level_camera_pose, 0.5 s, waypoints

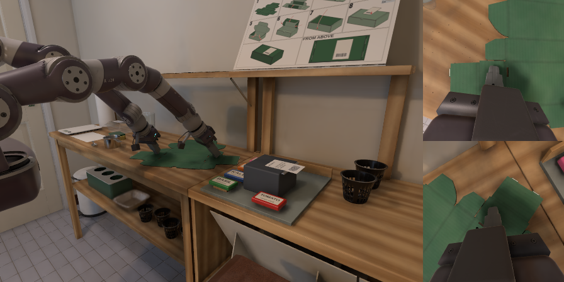R 11 313 933, 50 81 30, 52 0 -86, 0. L -248 313 999, 24 81 54, 92 -1 -39, 0. Base. Camera 1134, -1 27 96, 100 3 0
R503578483550581530552500414000 L438578500524581554592499461000 B500500500

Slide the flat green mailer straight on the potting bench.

R491581473549582529552499414000 L429580499523582553592499461000
